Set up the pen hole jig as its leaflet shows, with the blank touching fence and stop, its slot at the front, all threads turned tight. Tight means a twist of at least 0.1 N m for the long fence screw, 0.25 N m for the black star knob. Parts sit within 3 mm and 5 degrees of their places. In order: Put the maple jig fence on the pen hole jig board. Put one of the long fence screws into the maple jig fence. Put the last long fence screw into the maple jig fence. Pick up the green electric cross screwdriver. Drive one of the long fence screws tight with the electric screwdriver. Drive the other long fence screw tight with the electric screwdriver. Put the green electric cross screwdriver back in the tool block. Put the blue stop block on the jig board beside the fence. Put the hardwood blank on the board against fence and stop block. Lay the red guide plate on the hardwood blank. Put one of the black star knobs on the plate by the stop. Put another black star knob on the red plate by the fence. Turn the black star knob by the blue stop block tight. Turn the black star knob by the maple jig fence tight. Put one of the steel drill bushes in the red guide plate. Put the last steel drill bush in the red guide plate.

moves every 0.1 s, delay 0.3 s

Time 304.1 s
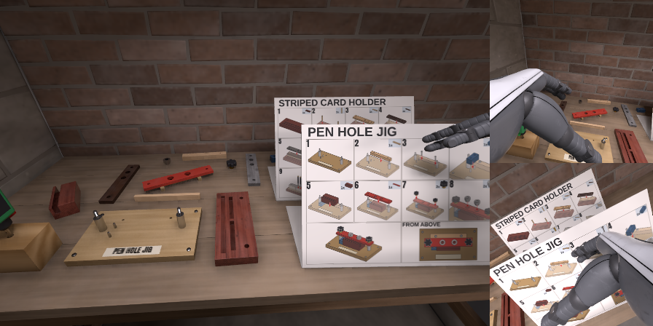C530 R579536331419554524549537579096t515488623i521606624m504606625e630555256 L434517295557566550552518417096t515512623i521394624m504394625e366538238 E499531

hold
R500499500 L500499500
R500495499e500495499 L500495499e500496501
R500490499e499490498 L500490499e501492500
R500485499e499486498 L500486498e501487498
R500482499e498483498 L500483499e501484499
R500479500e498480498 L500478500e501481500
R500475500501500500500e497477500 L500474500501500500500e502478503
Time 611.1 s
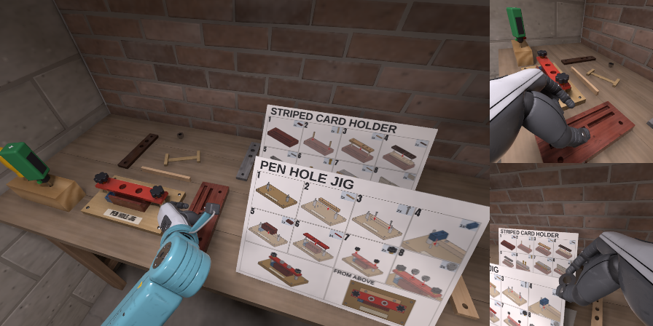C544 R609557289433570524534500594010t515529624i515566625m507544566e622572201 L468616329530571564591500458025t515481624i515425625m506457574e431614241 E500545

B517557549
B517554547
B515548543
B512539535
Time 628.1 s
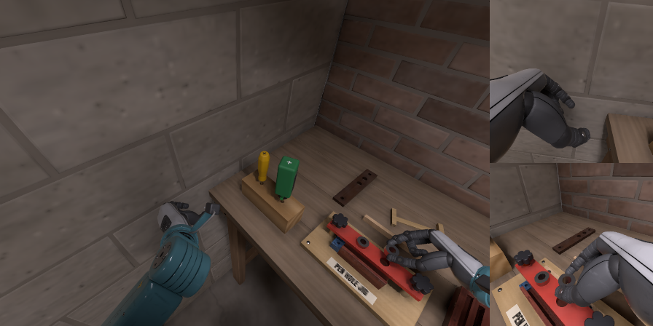C544 R582619304435571528540500592012t515527625i515564626m507544567e605588196 L468616329530570564590500457025t515481624i515425625m506457574e430614240 E500545

hold
R500501500
R500503500500500499500
R500505500
R499506501
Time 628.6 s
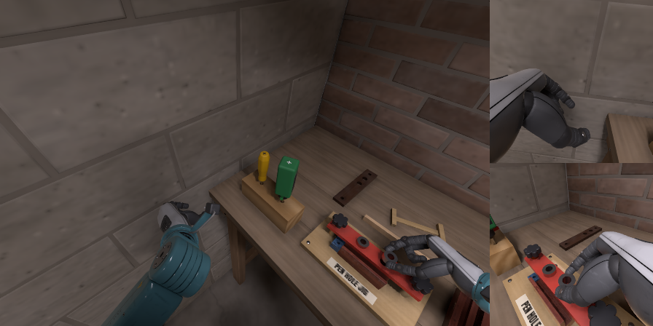C544 R581620301434570525536500593012t515527625i515564626m507544567e606586194 L468616328530571564590500457025t515481624i515425625m506457574e430614240 E500545

R499505500
R500504500
R500503500
R500503500
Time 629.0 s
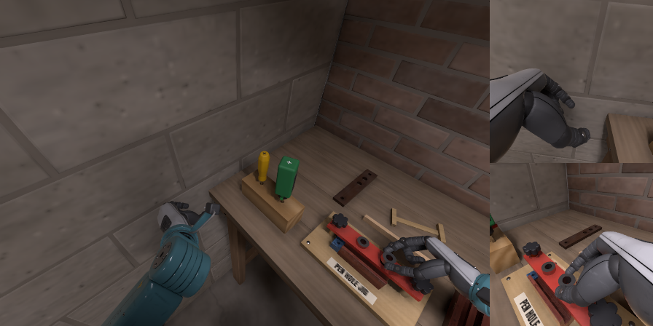C544 R581622302434571525536500593012t515527625i515564626m507544567e606586194 L468616329530571564591500457025t515481624i515425625m506457574e430614240 E500545

hold
hold
hold
R500500500
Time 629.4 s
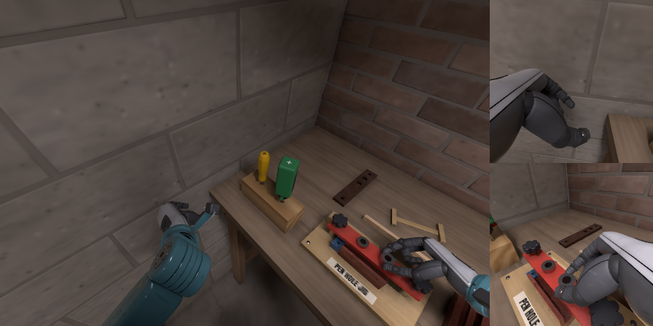C544 R581623302434571525536500593012t516527625i515563626m507544567e606586194 L468616329530570564591500457025t515481624i515425625m506457574e430614241 E500545

R500502500
R500503500
R500503500t500505499i501495499
Rt500502500i500499500
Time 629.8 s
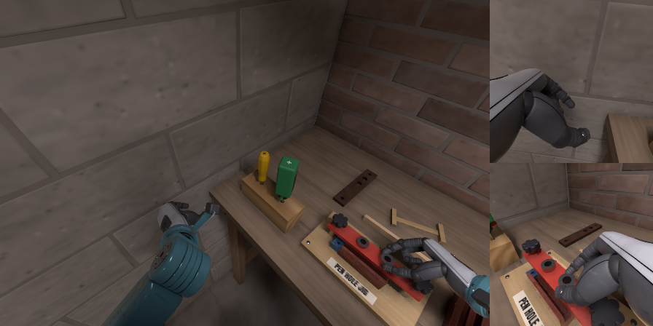C544 R581623302434571525536500593012t516527625i515563626m507544567e605586194 L468616329530570564591500457025t515481624i515425625m506457574e430614240 E500545

Rt500499500i500501500
Rt500499500i500502500
Rt500499500i499503500
Rt500498499i499504500
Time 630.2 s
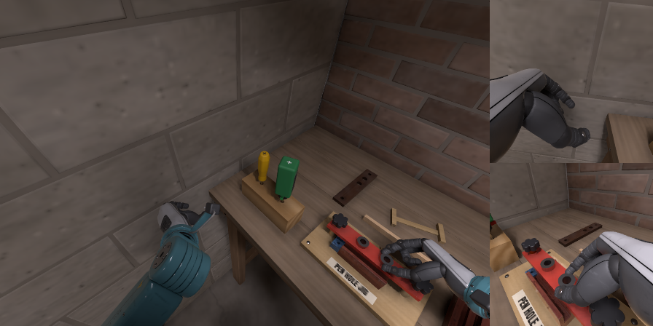C544 R581624302434571526536499593012t516527625i515563626m507544567e605587194 L468616329530570564591500457025t515481624i515425625m506457574e430614241 E500545

Rt500495499i499509500m500500501
Ri500511500m500500502
Rt500498500i500511500
Rm500500505
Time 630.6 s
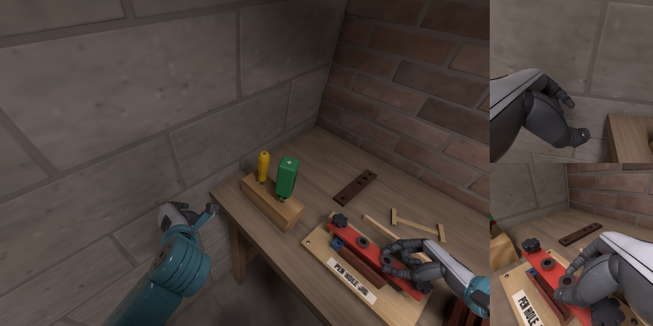C544 R581624302434571526536499593015t516524625i515564625m507544567e605587194 L468616329530570564591500457025t515481624i515425625m506457574e430614240 E500545

Rt500501500i500501500m500500505
Ri500497500m500499505
R500499500
hold
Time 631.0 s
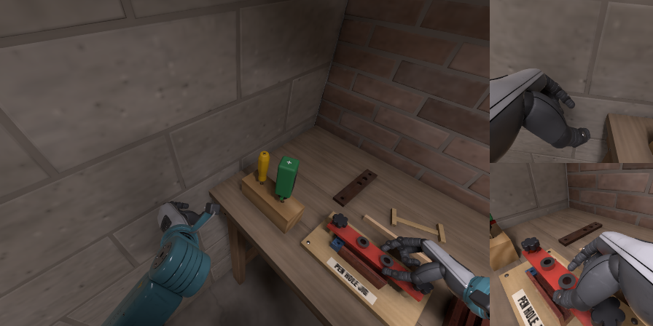C544 R580624302434571525536500593024t516521624i515575625m507544569e605587194 L468616328530571564591500457025t515481624i515425625m506457574e430614240 E500545

hold
R500499500
hold
hold
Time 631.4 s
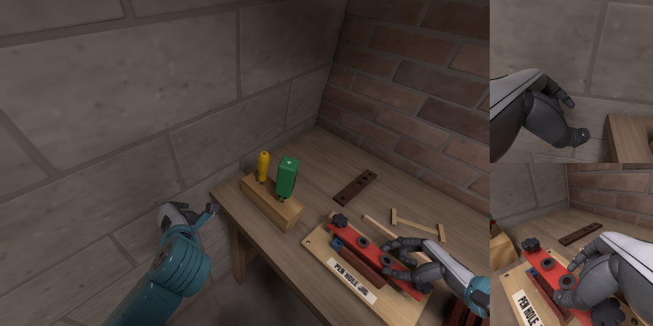C544 R581624302434571525536500593021t516521624i515573625m507543574e605587194 L468616328530570564591500457025t515481624i515425625m506457574e430614240 E500545

hold
R501495500t500495500i500504500
R502488499
R503478499
R505470498t500497500i500503500
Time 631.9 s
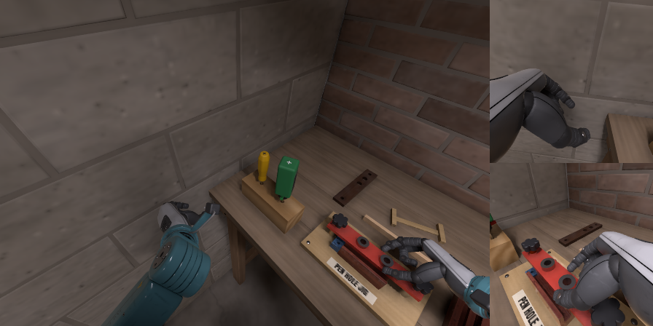C544 R581624302434571525536500593021t516521624i515573625m507543574e605587194 L468616328530571564591500457025t515481624i515425625m506457574e430614240 E500545

R506463499t500497500i500503500
R506458500
R506455501
R506453502
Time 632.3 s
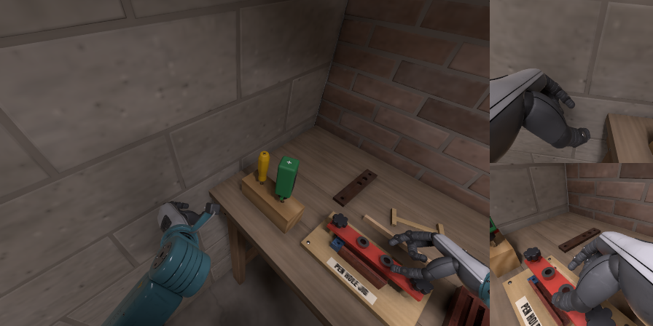C544 R582616301434571525536500593028t515517624i515577625m507543574e607584193 L468616329530570564590500457025t515481624i515425625m506457574e430614240 E500545

R506453503
R506456503
R504466502500500500500
R503478501
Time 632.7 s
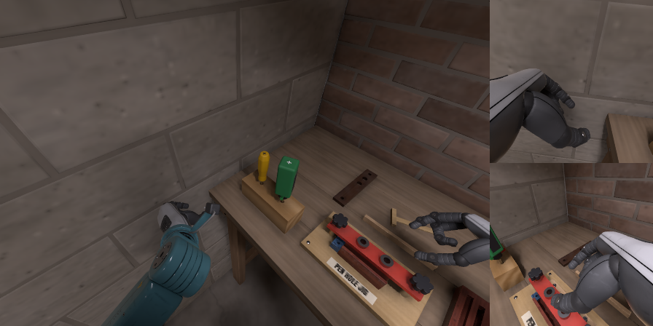C544 R585597301435571525536500593031t515514624i515579625m507543574e613579195 L468616329530570564590500457025t515481624i515425625m506457574e430614240 E500545

R501489500
hold
hold
hold
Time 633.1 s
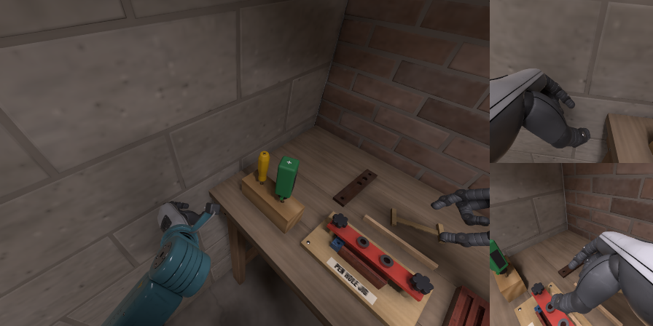C544 R586582302435571525536500593032t515514624i515579625m507543574e618575199 L468616328530570564591500457025t515481624i515425625m506457574e430614240 E500545

hold
hold
hold
hold
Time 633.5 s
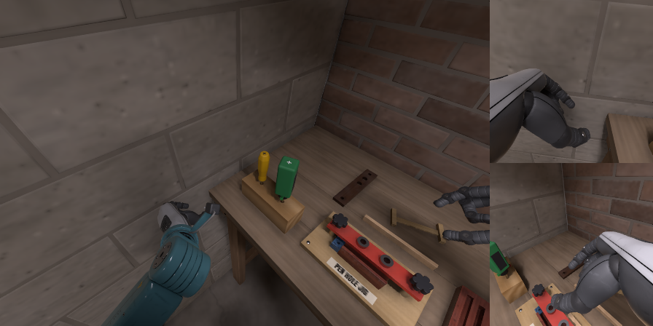C544 R586581302435571525536500593032t515514624i515579625m507543574e619575200 L468616328530571564591500457025t515481624i515425625m506457574e430614240 E500545

hold
hold
hold
hold
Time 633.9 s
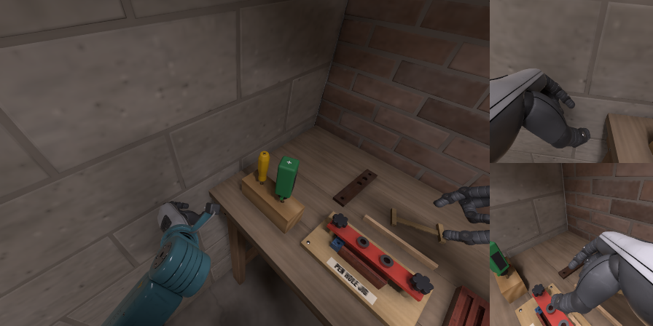C544 R587581302434571525536500593032t515514624i515579625m507543574e618575200 L468616328530571564591500457025t515481624i515425625m506457574e430614240 E500545

done
